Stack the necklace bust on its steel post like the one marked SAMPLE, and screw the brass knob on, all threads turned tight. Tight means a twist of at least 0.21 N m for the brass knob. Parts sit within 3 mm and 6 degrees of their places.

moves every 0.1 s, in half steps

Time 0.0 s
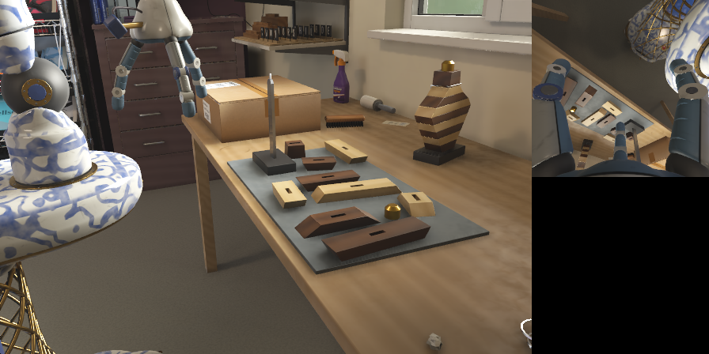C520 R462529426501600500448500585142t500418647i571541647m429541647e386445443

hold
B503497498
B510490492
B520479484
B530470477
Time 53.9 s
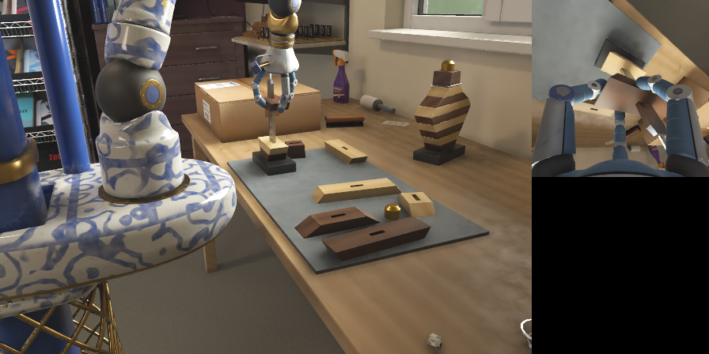C520 R503557535490597521466477591049t500472645i529517645m469517646e466453468

R498566498
R500566500
R500566500
R500560500
R498552498
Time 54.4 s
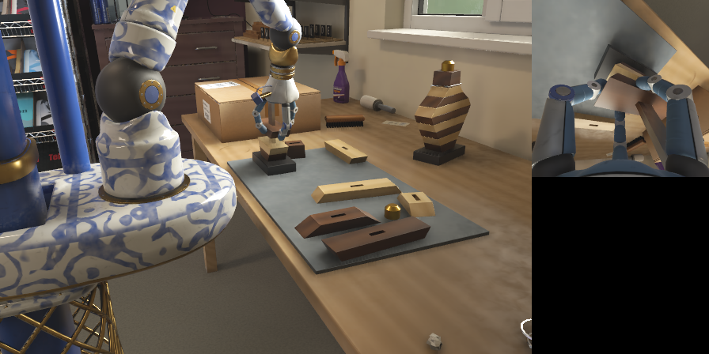C520 R503575536490597521466477591049t500472645i529517645m469517646e472458474

R498538498
R500526500i476495492
R500512500
Ri476496492
hold
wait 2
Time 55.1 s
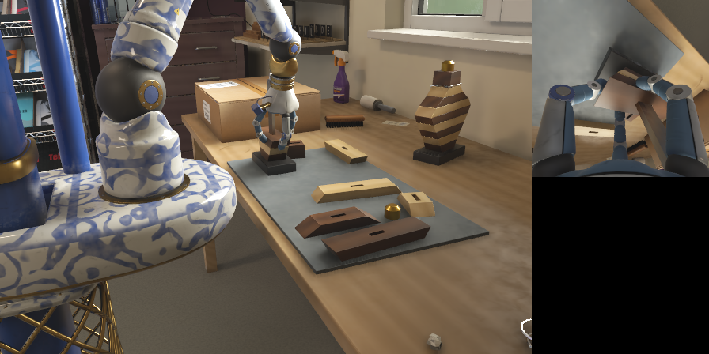C520 R503579536490597521466477591049t500472645i529517645m469517646e475461477

Rt500502500i482496495m517494495
Rt500501500i494499499m507499499
Rt500499500i501500500m500501500
R500500498t500499500i501501500m499502500
Rt500498500i501501500m499502500
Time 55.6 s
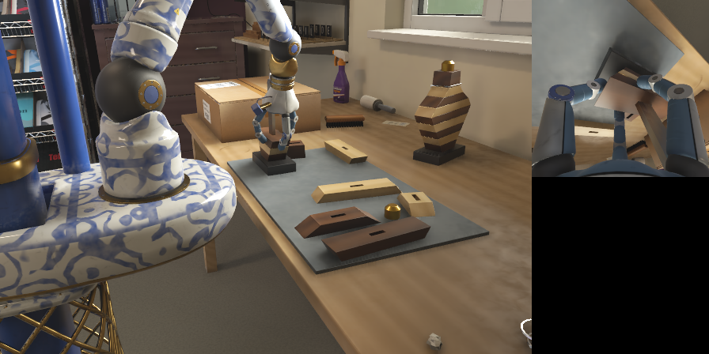C520 R503580535490597521466477591052t500470645i531517646m467517646e475461477

Rt500497500i501502500m499502500
Rt500492500i505503500m496503500
Rt500486501i510506500m490507500
Rt500483501i512507500m488508500
Rt500487501m492506500
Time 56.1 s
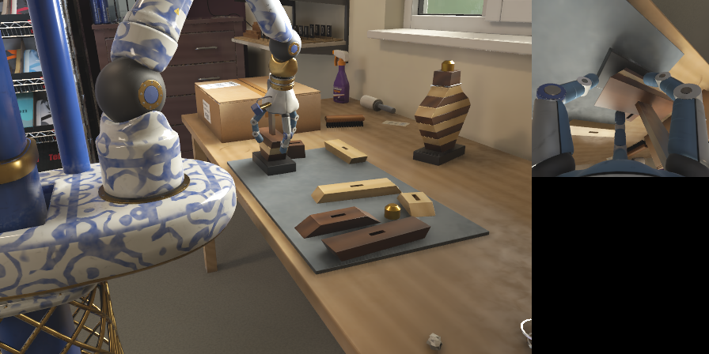C520 R503579535490597521466477591079t500454646i541523646m457524646e475461477

hold
Rt500497500
R500496500
R501484496
R507470494500498500500
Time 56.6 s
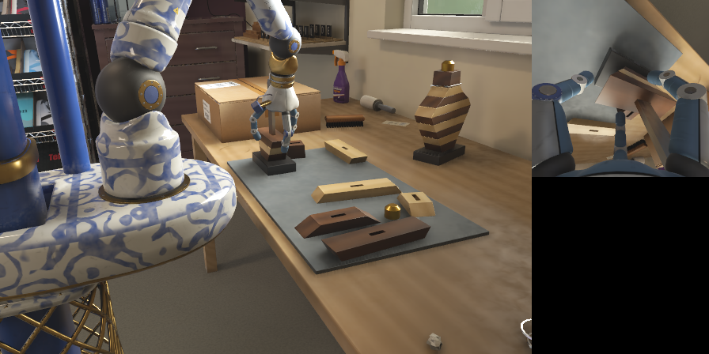C520 R503577535490597521466477591086t500450646i544525646m456526646e474460476

R531464500500492498500i500500501
R555466511497480496500
R572476524495456495500
R578490531496434491500e543542532
R578502533497422486500
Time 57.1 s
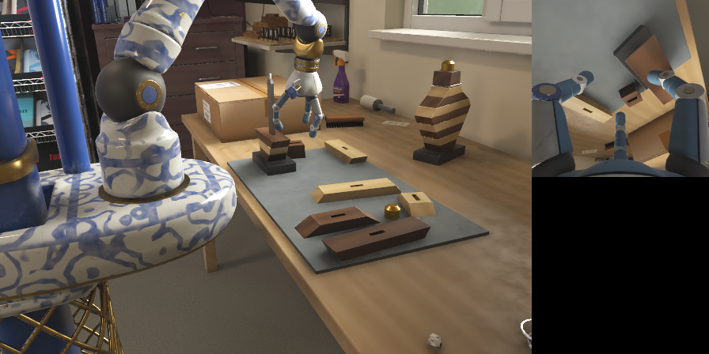C520 R520571540489598514433482572086t500450646i544525647m456526646e480465478

R574508534499420486500
R574516532501420485500
R574524532503420485500
R570532530505422485500
R567536529507422486500
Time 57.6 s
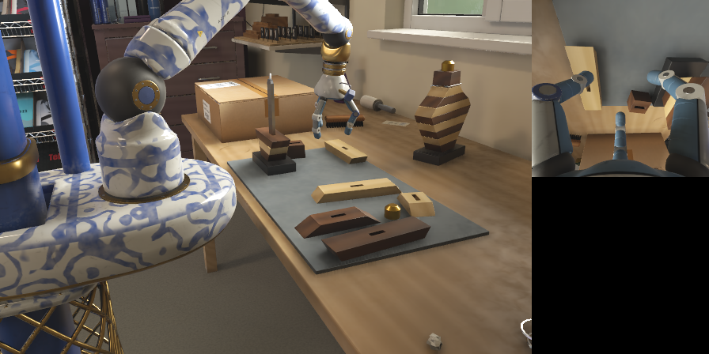C520 R539577548494599508400493507086t500449646i544525647m456526646e494481485

R563540528510428488500
R558540525510438490500
R545534519507460492500
R530524514504482497500
R514512507
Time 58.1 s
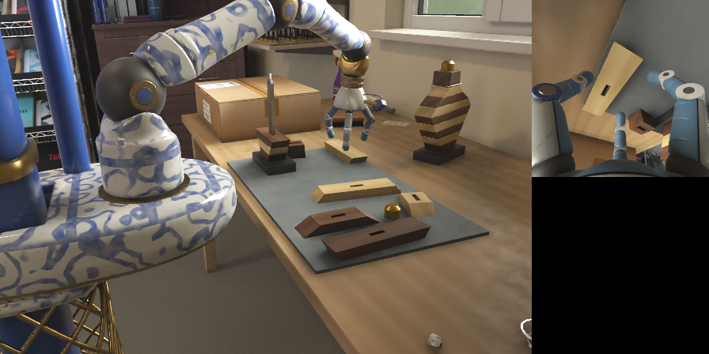C520 R551585553495599511405499468086t500449646i544525647m456526646e503498488

R505504503
hold
hold
hold
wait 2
R501514496500498500500
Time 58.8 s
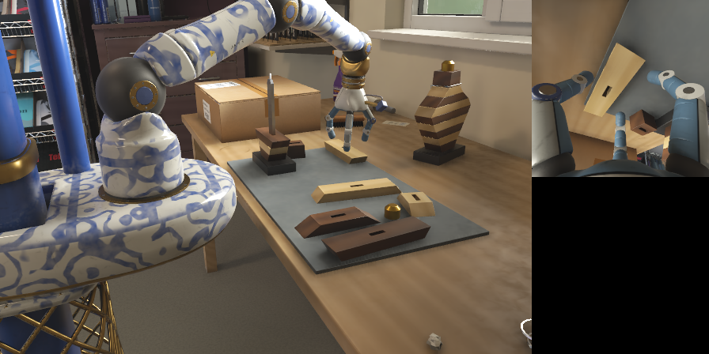C520 R552586553496599511405500468086t500449646i544525647m456526646e504498488

R501528494
R501536496
R500538500
R500530500
R500522500
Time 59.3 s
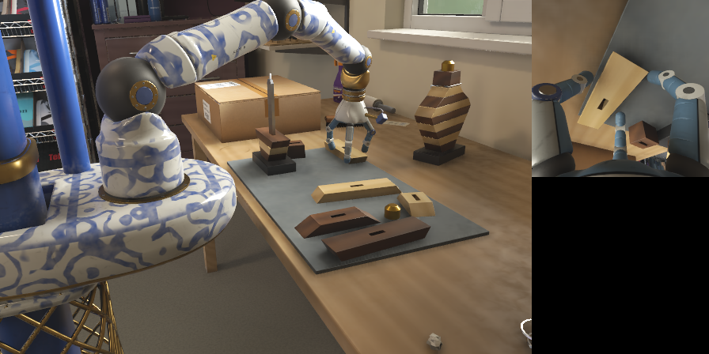C520 R552594553496599511406500467086t500449646i544525647m456526646e505503488

hold
R500502500
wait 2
Rt500503501i498499500m503498501
Rt500505501i496498500m505497501
Rt500505500
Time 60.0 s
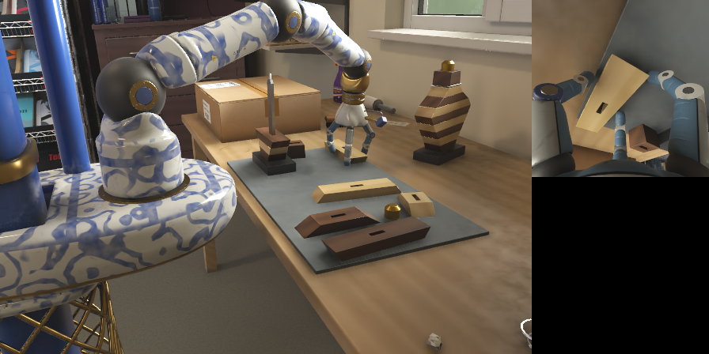C520 R552596553496599511406500467082t500452647i543525647m458525647e505503488

Rt500505500i496498500m504497500
Rt500505500i496498500m504497500
Rt500505500i496498500m505497500
Rt500505500i495497500
Rt500500499m501500500
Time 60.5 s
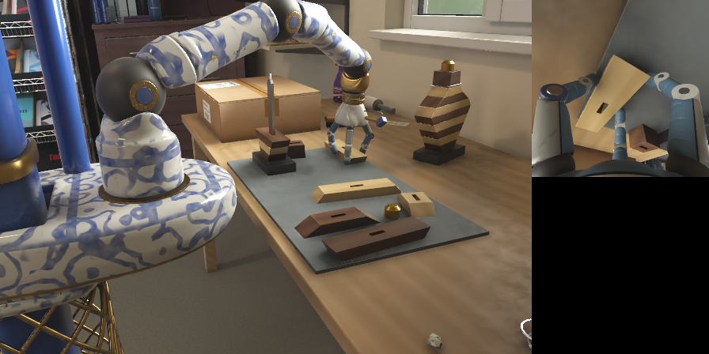C520 R552596553496599511406500467069t500458647i537522647m464521647e505503488

Ri495497500
hold
Ri495497499
Rt500501500i498498499m502498499
Rt500508499i492494497m510494497
Rt500515497i485490495m518489495
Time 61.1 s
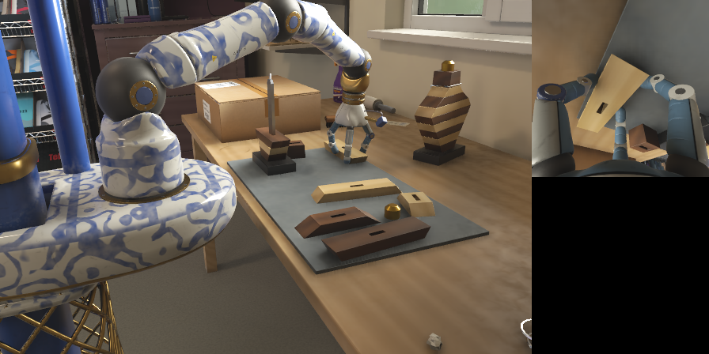C520 R552596553496599511406500467062t500457646i531519646m468520646e505503488

R500496500t500519496i481488493m520488493
R500484500i485488494m514488495
R500466500t500522494i489487495m509487496
R496444499502500500500t500521495i494486497m504487498
R487426497t500520495i495485497e481446490
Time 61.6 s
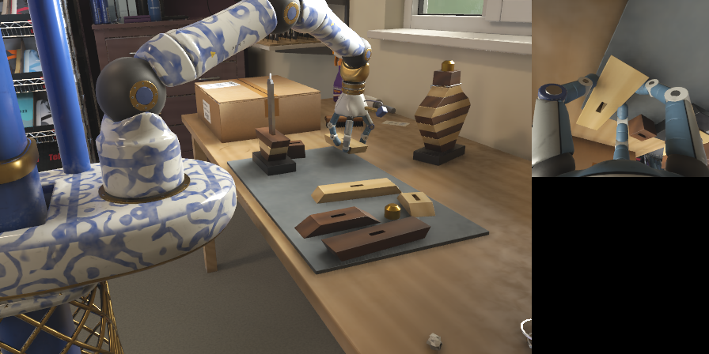C520 R551587553496599512406500467051t500458646i522518644m477518644e504499487

R470406494i496484497m504486497e470424484
R453396491502500502500e464412475
R442394486i496483496m503485496
R438396484502500502500
R434396485503498504500i497484497m501485497
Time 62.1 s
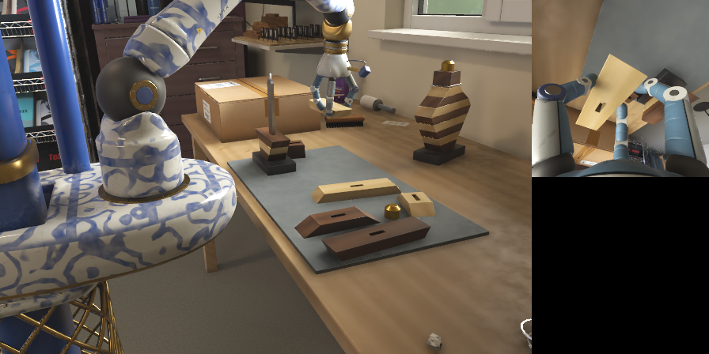C520 R537560550496599514406501467051t500456647i523516644m477516644e494476480

R434396485503498504500i498484497
R431398484503500504500i499484497m500486498
R425402485503500504500
R419410482m499486498
R412418481502498502500
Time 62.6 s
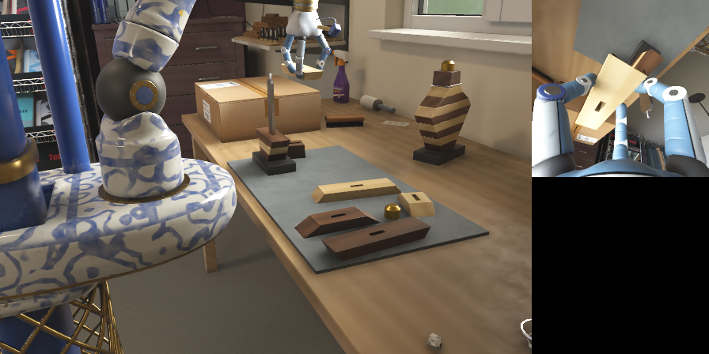C520 R518534545495598517406501467051t500456647i523516645m476515645e479459469

R402434480505498503500
R393452475
R393478477
R400498480500500502500
R423506485
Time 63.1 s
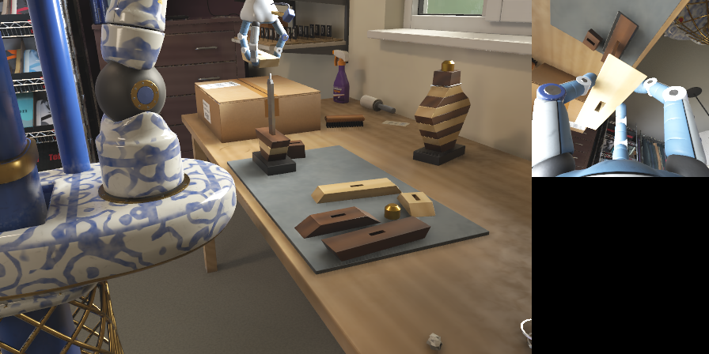C520 R491527539494598520406501466051t500455647i523516645m476515645e462448456

R452506487
R476506495
hold
hold
hold
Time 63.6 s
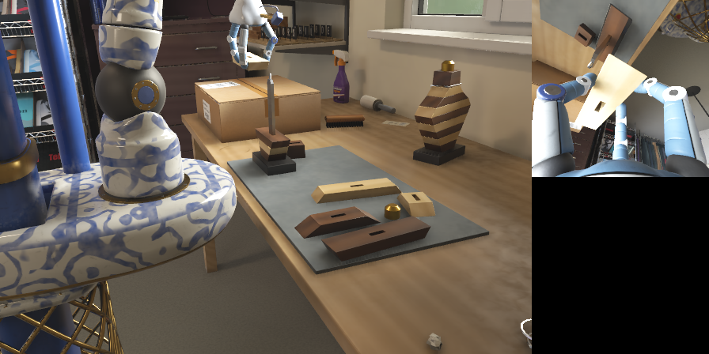C520 R486528538493598519406500466051t500455647i523516645m476515645e458447454

hold
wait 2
R515500495498500498500
R531504492495500495500
R545508489492498493500
R550510486491498494500
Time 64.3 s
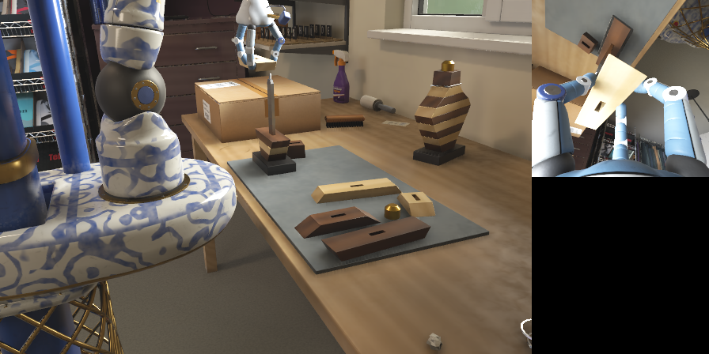C520 R492529537496599516406501466051t500455647i523516645m476515645e461448456

R544508487492500493500
R531504492495500495500
R515502495497500496500
hold
hold
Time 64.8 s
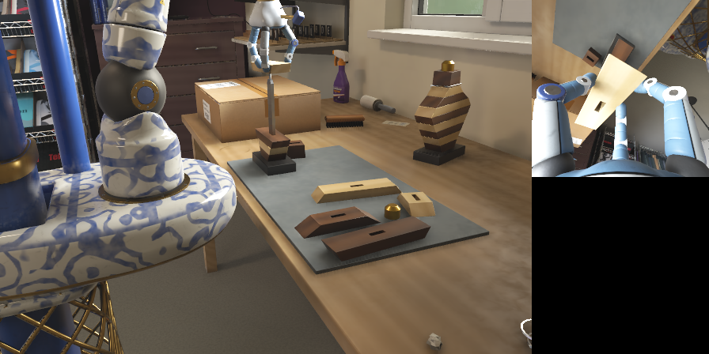C520 R499531534499599511406503465051t500455647i523516645m476515645e463449458

hold
hold
R500506500
R498514500500500502500
R498520502
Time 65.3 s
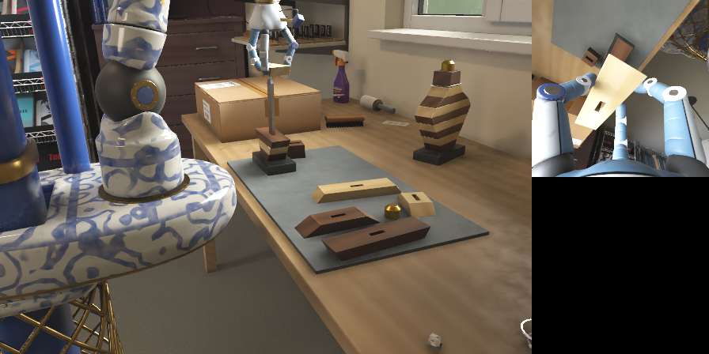C520 R499533535499599511406503465051t500455647i523516645m476515645e464449458

R500520502500500502500
R500520500
R500518498
R500518498
R500516500
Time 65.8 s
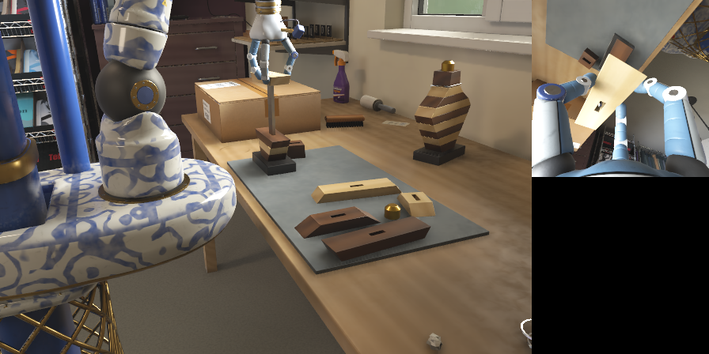C520 R499538535498599511406502465051t500455647i523516645m476515645e465450459

hold
R500502500
hold
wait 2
R498512502
R498526502
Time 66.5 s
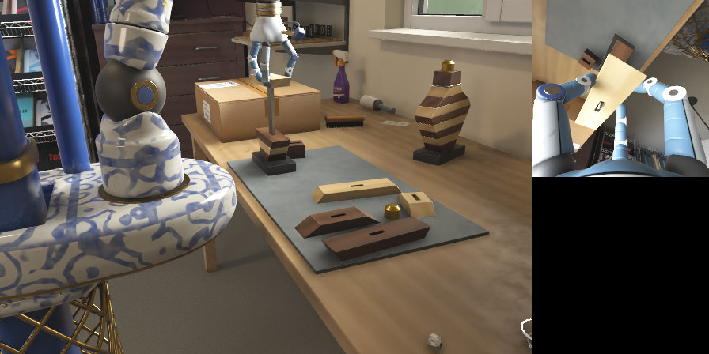C520 R499540535498599511406502466051t500455647i523515645m477515645e466450460

R498538502e502506512
R498546500502500502500
R498552500507500503500
R500554500509498502500
R500556500506498501500
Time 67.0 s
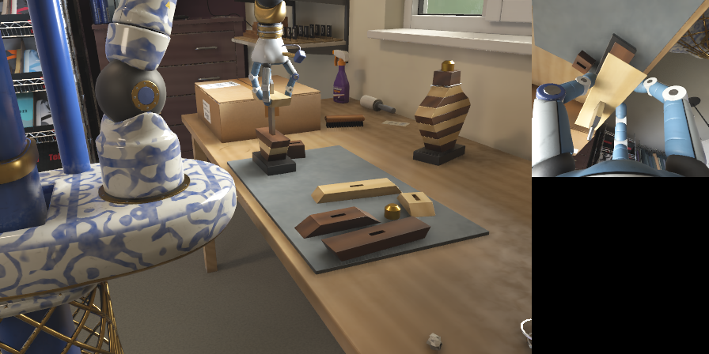C520 R499552534496599514406502465051t500455647i523515645m477515645e468452462

R500556500504500501500
R498558500
R498558500
R498554500
R500544500
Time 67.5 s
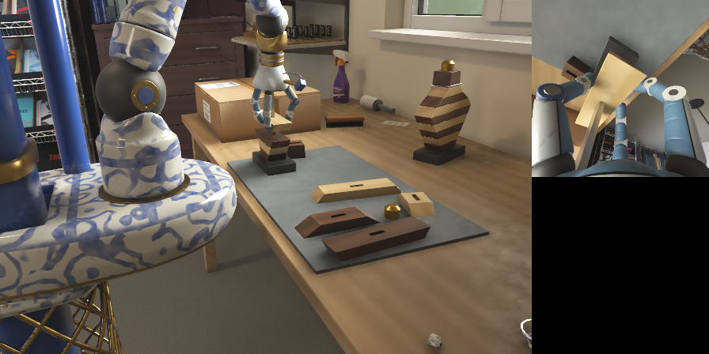C520 R499568535496599516406502466051t500455647i523515645m477515645e474456467

R500532500
R498522500
R498512500
hold
hold
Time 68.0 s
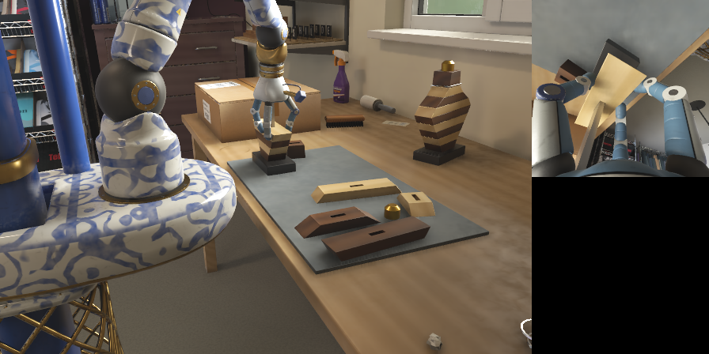C520 R499573535496599516406502466051t500455647i522515645m477515645e476458469

Rt500518496i497493498m501494498
Rt500506499i500496499m500497499
Rt500499500i501500500m499500500
Rt500499500i502500500m499500500
Rt500499500i502500500m498501500
Rt500498500i503501500m497501500
Rt500495500i508503501m492503501
Rt500488500i521510502m481509502
Rt500492500i518509502
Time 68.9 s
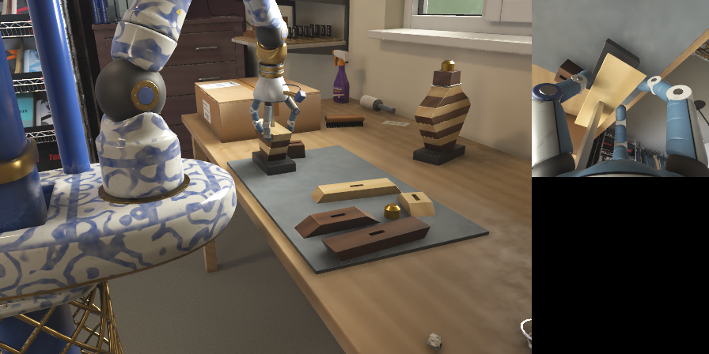C520 R499573535496599516406502466068t500447647i531519646m469519646e476458469

Rt500497500i513506501
R502496498t500503500
R503482493t500504500
R505468485t500505500
R513470456t500504500
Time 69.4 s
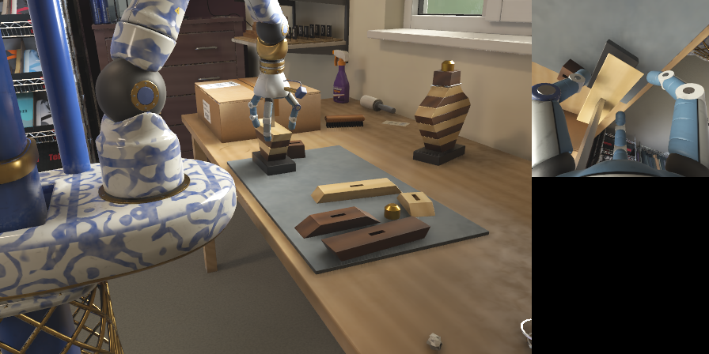C520 R500570533496599516406502466087t500446647i544525647m457525647e475456467

R525480425
R536498399
R540514386500502500500
R541522381498514500500e497488458
R540524379498528500500e495490466
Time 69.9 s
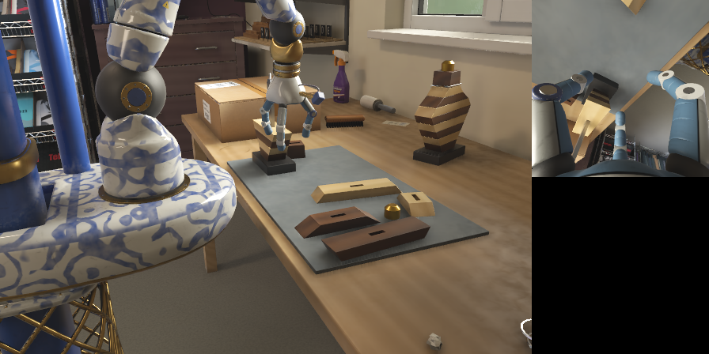C520 R509570507497599517405502469086t500449647i544525647m457525647e473451453

R540526379496550501500
R540526379496570501500
R541524381494578501500
R541524381494580501500
R543526381494580501500
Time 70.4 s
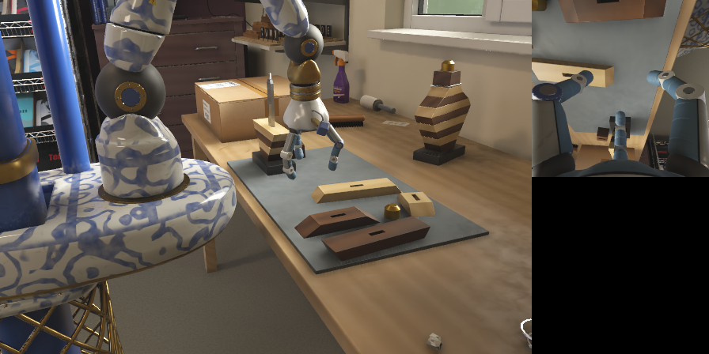C520 R521577475505599514404501529086t500449647i544525647m456525647e474450445

R543526381494580501500
R542526379496580503500
R541526381496578503500
R538522390496568503500
R535520405496552501500
